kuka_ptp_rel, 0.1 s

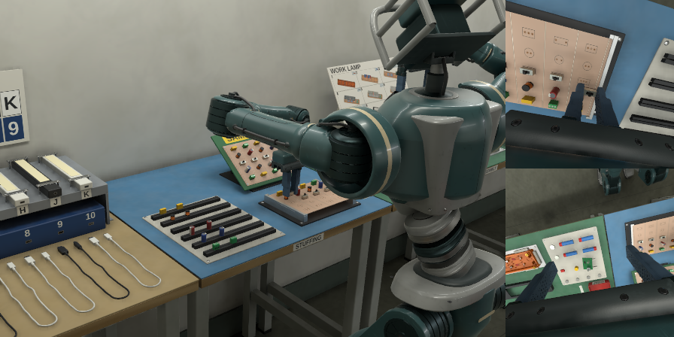R joints 126 76 -89 120 -63 116 -130, 311 -332 309, 0 0 -100, 0 100 0, 110. L joints 94 16 -105 96 -88 77 -100, 426 15 59, 0 1 -100, -1 100 1, 19. Torso joints 353. Base. Camera -688 1099 732, 71 -60 -37, -64 -77 3

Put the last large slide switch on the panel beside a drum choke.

L: PTP_REL {A1 -0.48, A2 -0.51, A3 -0.30, A4 -0.46, A5 -0.40, A6 -0.39, A7 0.15}
L: GRIP(17.3)
